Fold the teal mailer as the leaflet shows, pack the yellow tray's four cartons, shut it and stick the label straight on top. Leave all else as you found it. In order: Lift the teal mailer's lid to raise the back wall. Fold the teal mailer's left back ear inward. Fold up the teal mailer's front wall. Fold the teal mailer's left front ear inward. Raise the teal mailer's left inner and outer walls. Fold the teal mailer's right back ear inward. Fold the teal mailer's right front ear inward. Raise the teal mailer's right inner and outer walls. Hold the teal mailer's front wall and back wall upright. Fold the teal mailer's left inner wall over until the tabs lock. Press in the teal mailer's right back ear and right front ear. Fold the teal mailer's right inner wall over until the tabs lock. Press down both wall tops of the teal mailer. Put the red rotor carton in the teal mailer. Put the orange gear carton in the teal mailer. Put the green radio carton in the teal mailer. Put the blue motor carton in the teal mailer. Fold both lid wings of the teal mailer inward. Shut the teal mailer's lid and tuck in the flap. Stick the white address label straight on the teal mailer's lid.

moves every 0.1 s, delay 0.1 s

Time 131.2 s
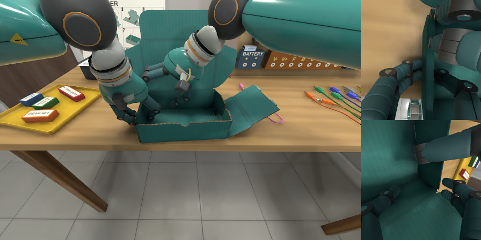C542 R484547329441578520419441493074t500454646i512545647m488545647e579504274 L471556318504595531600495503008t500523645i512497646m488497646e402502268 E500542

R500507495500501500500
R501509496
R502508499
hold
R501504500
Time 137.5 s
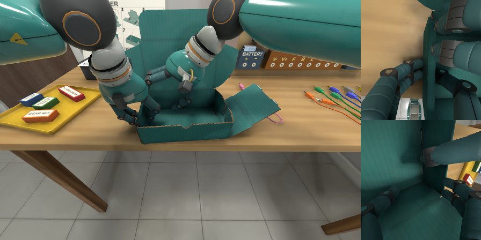C542 R485550328443581513418443494074t500454646i512545647m488545647e577503275 L472556318504595531600495503007t500522645i512497646m488498647e402502268 E500542

Ri500476498 Lt500502500i500497500m500498500
Lt500502500
Li500498500m500498500
Ri500477498 L499500501
hold
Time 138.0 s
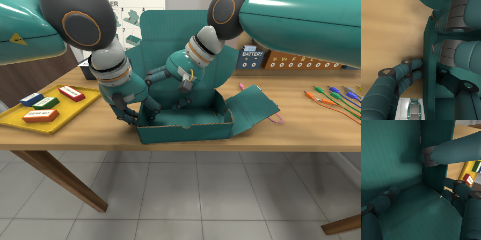C542 R485549328443581513418443494074t500454646i512545647m488545647e577503275 L471556318504595531600495503013t500525646i512495646m488496647e402502268 E500542

hold
hold
hold
Ri500478498
L500501502t500498499
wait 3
L499500501500500502500t500498500i500501500m500502499
Ri500479498 L500500501500500504500t500491497i500506497m500508496
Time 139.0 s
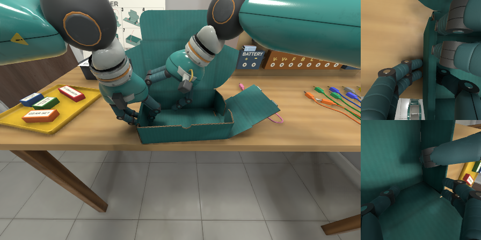C542 R485549328443581513418443494074t500454646i512545647m488545647e577503275 L471556318503595531600495503012t500524645i512495646m488495647e402502268 E500542

L500500501499500505500t500483494i500512494m500514493
L500500501499500505500t500478491i500515492m500516492
L499500501500500504500
Ri500479499 L499500500500500504500t500480492m500514493
L499500500500500505500i500512494
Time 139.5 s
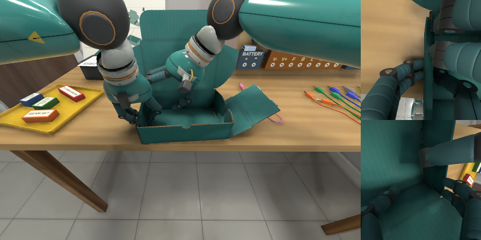C542 R485550328443581513418443493074t500454646i512545646m488545647e577503275 L472556318496595531600503503004t500521644i512499644m488500645e406501271 E500542

L500500500500500505500
Lm500514492
L499500501
hold
hold
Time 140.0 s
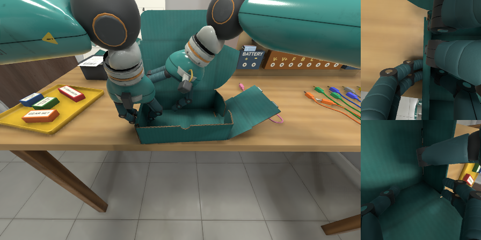C542 R485550328443581513418443493074t500454646i512545646m488545647e577503275 L472556318491595531600509503004t500520644i512499645m488500645e408500272 E500542

R502507499500501497500
R502503498500502499500
R500499498
R499496499i500482499
R498498499
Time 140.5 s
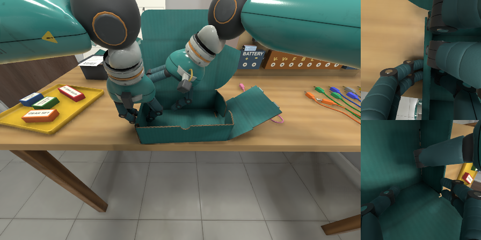C542 R485548328443581514418443495071t500454646i512538647m488545647e578502275 L472556318491595530600509503004t500520644i512499645m488500645e408500272 E500542

R497501500i500490499
R497503500i500510500
R500506500i500517501
R501508499i500517501
R501508499i500513500
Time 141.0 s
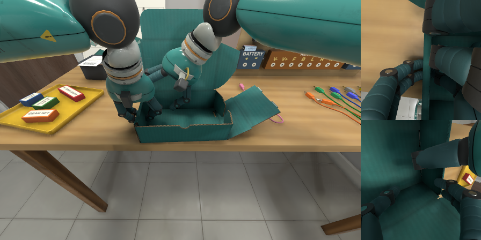C542 R484549328444582514417444495069t500454646i512536647m488545647e577503275 L471555319491595531600509503004t500520644i512498645m488500645e408500272 E500542

R501507499i500511500 Li500515492m500515491
R501507499i500509500
Ri500507500
Ri500507500
hold
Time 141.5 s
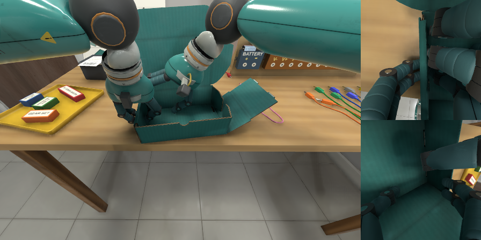C542 R485551328444582514417444495073t500454646i512544647m488545647e577504275 L471556318490595531600509504003t500519644i512497645m488500645e407500272 E500542

hold
R500502500t500498500 L501501500500500497500t500485494i500514492m500514492
R502502500 L501501500500500493500t500487495i500513493m500512493
R503501500t500498499 L500501500500501492500t500488496i500512494m500512494
R502499500 L500501500501501492500t500489496i500511495m500511494
R502496499 L499502500501500492500i500510495m500510495
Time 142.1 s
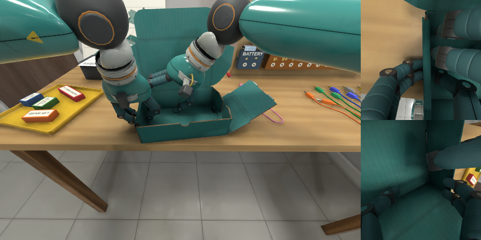C542 R486552328444582514417444495075t500453645i512547647m488545647e578504274 L471556319499595531600500503004t500520644i512498645m488500645e403501269 E500542

R501493498t500501500i500503500 L499502500501500493500t500489496i500509496
R500492498i500502500 L499501500500500495500i500508496m500509495
R498493499i500500499 L500501500500500498500
R498495499i500497500 Li500507497m500509496
R498497499i500496500 L500501499t500489496m500508496
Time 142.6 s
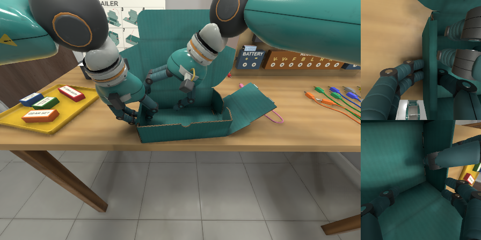C542 R486548327444582514417444495076t500454645i512549646m488545647e579502275 L471556319507594532600491503004t500521645i512499645m488500645e400502266 E500542

R499499500
hold
hold
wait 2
R497502502501502503500
R494503504501503506500
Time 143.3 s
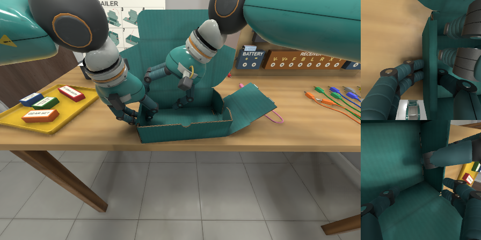C542 R486547327444581514417444495074t500454645i512546647m488545647e579503275 L471556319507594532600491503004t500521645i512499645m488500645e400502266 E500542

R494503502
R495502500
R497503500
R499505500
R501506500
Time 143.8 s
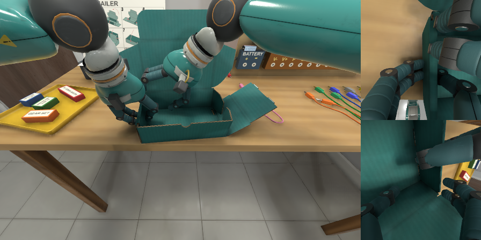C542 R483549328440579516420440496074t500454645i512546647m488545647e578505274 L471556319507594532600491503004t500521645i512499645m488500645e400502266 E500542

R501506500
R502506500
R502508500i500498500
R502509500e501500500
R501510500i500494501
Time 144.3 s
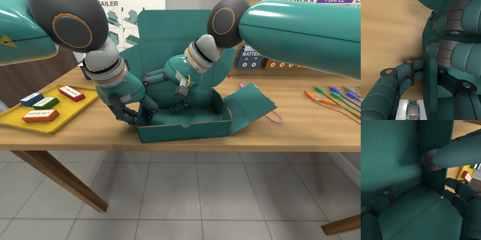C542 R483551328439578516421439496077t500454645i512550646m488546646e578505273 L471556319507594532600492504004t500521645i512499645m488500645e400502266 E500542

R501510500i500492501
Ri500490501
Ri500488501m500496500
Rt500499501i500487501m500496501
Ri500486501m500495501
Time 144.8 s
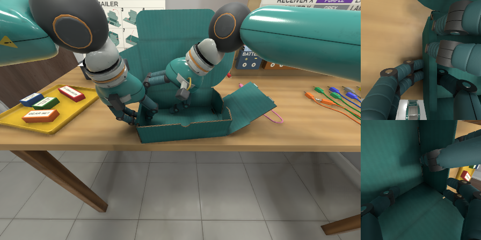C542 R484552328438577516422438496078t500454645i512552646m488548646e578506273 L471556319507594532600491504004t500521645i512499645m488500645e400502267 E500542

R502508500501500495500i500485501
R503508500501500493500i500484501m500495501 Li500506498
R503508500502500492500i500483501m500494501
R504509500502500491500i500482501
R505510501502500491500i500480501m500494501
